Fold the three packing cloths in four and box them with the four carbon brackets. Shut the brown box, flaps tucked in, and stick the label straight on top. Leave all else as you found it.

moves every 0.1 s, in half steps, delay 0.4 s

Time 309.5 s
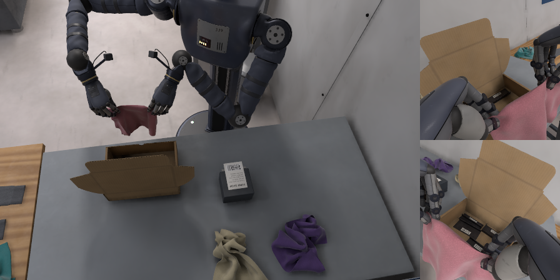C561 R417740415531595502527493404000t514537625i522550625m504551625r487547622l472549609e379696515 L450740418454588490517520596000t515463624i521449626m503450625r487454622l472451609e536750417

hold
hold
hold
hold
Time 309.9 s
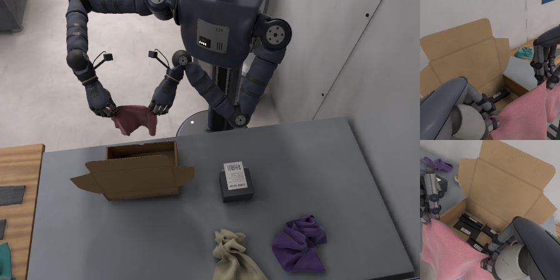C561 R417740415531595502527493404000t514537625i522550625m504551625r487547622l472549609e379696515 L450740418454588490517520596000t515463624i521449626m503450625r487454622l472451609e536750417

R501508503503502499500 L500508500e507496495
R500516504506506501500 L502516501500502500500e514496489
R499528506511510501500 L502528501500504500500e522504491
R500538509513512502500 L501538503500506500500e529512496
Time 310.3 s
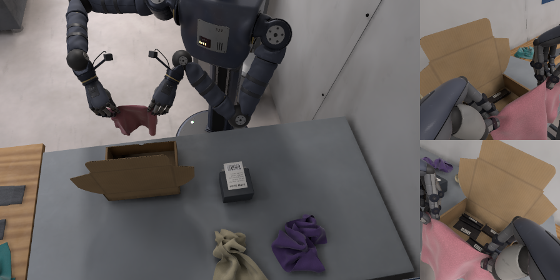C561 R417740415531595502527493404000t514537625i522550625m504551625r487547622l472549609e379696515 L450740418454588490517520596000t515463624i521449626m503450625r487454622l472451609e536750417

R500548509514512503500 L501548503500508500500
R502554505513510502500 L502554501
R501558498 L502556496
R500554491502500501500 L502552492
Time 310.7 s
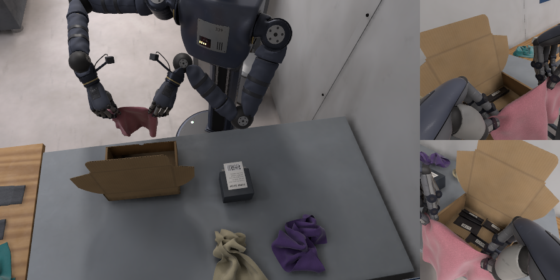C561 R417744416531595505523498403000t514537625i522550625m504551625r487547622l472549609e379696515 L450744418454588490519520596000t515463624i521449626m503450625r487454622l472451609e539750416

R503544479497498501500 L503544481496494498500
R506532465490500502500 L505532471492488494500e504498495
R507520454486500502500 L505520462489486490500
R508510448484500501500 L506510456487484489500
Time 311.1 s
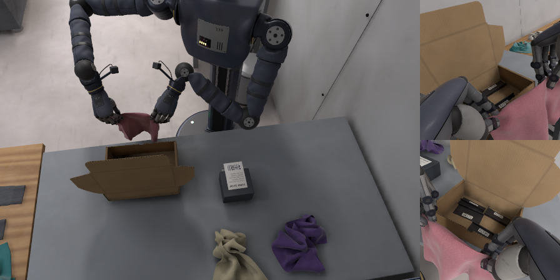C561 R417756417531595511517506402000t514537625i522550625m504551625r487547622l472549609e379699513 L451756418454588492522520595000t515463624i521449626m503450625r487454622l472451609e546753417

R508506446484500501500 L507506454486484489500
R510506447483500503500 L506504452484484488500
R510506447483502503500e504514469 L506506452484486488500
R508504446484504501500 L506506452486488489500
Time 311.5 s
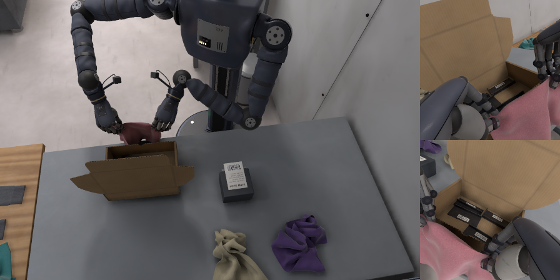C561 R418763409530595504517499402000t514537625i522550625m504551625r487547622l472549609e380703508 L452763411459590483515525596000t515463624i521449626m503450625r487454622l472451609e547753417

R508502446482504500500 L507504450485488490500e491484482
R508502446482504500500 L508502448484488488500
R508504446482504500500 L508502448484490488500
R508504446482506500500 L507504450484490488500
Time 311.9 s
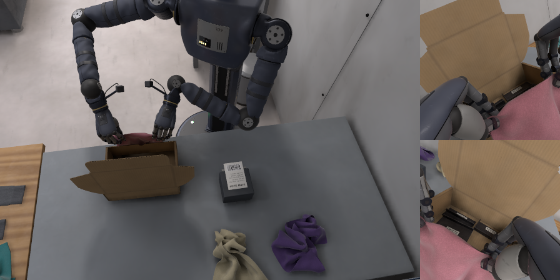C561 R420764397529596493517488402000t514537625i522550625m504551625r487547622l472549609e381708501 L453764400470590469508535593000t515463624i521449626m503450625r487454622l472451609e545751415

R510508447484506501500 L508508448485492490500
R510512447486504502500 L508510448487494491500
R508514446488504501500 L508514446490496493500
R508516446491504500500 L507516445490496493500e505486485
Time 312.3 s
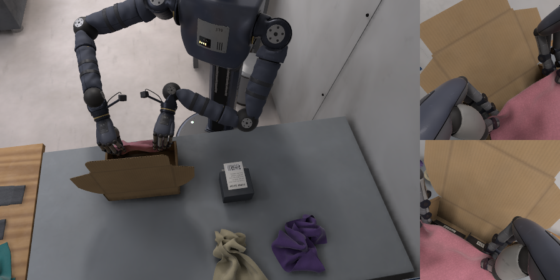C561 R421765385528594480514475404000t514537625i522550625m504551625r487547622l472549609e382712494 L455764389480588457504545589000t515463624i521449626m503450625r487454622l472451609e543748412

R509520449491502500500 L508520448492496494500e505488485
R508524451491502500500 L508524451492496494500e505492489
R507528459 L507526459
R504528469497502501500 L504526469
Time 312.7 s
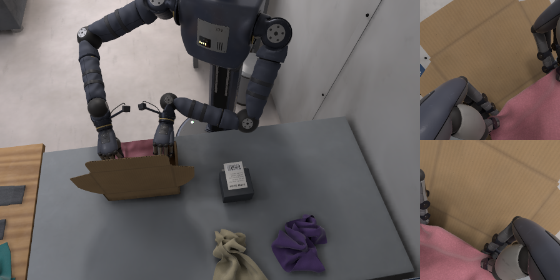C561 R423767373527592470511466406000t514537625i522550626m504551626r487547622l472549609e386717487 L457767377488585448503552585000t515463624i521449626m503450625r487454622l472451609e543746410

R503524479 L503524479
R503516486 L503518488
R501508494 L503510495
hold
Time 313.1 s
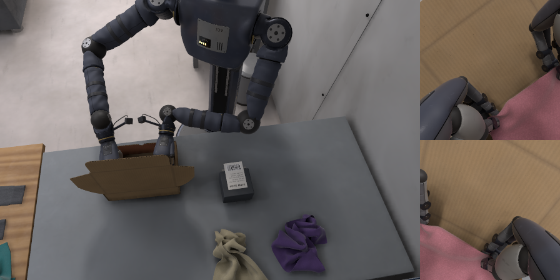C561 R425772363527590466510462408000t514537625i522550626m504551626r487547622l472549609e390722478 L458772367492583444503556583000t515462624i521449626m503450625r487454622l472451609e544744407

hold
hold
hold
hold
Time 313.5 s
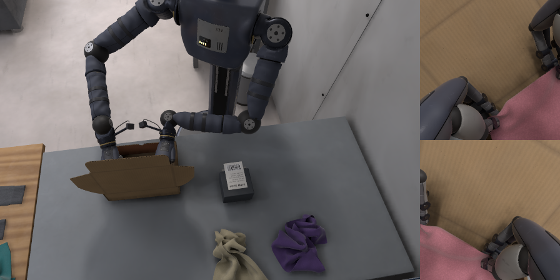C561 R425776361527590466510462408000t514537625i522550626m504551626r487547622l472549609e393724475 L459775365492583444503556583000t515462624i521449626m503450625r487454622l472451609e544745408

L498500499
R500500500
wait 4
R500502500502500501500 L500502500
R500508500503498504500 L500508500503502499500
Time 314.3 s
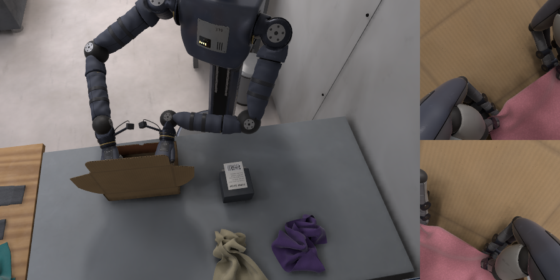C561 R425776361527590466510462408000t514537625i522550626m504551626r487547622l472549609e393724475 L458775364492583444503556583000t515462624i521449626m503450625r487454622l472451609e544745408

R501514498505496504500 L500514500505502498500
R501518498506496505500 L500520500507502499500
R500522500508496506500 L500524500506502501500
R501524503508494506500e504496487 L501526503506502501500
R501524503506494505500e504496487 L500524504505502498500
R501520503505494504500 L500522504504500500500
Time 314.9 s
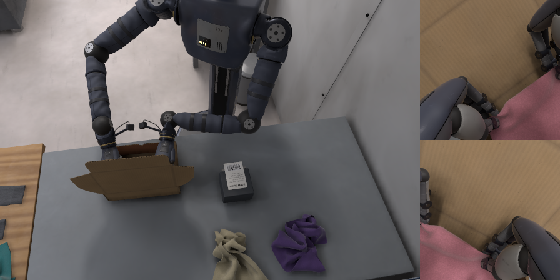C561 R425777361525591468512464407000t514537625i522550626m504551626r487547622l472549609e393724474 L458777364492584446504554584000t515462624i521449626m503450625r487454622l472451609e544745408

R498516504505496504500 L498516504504500500500
R499510502 L499510502
R500506500502498501500
hold
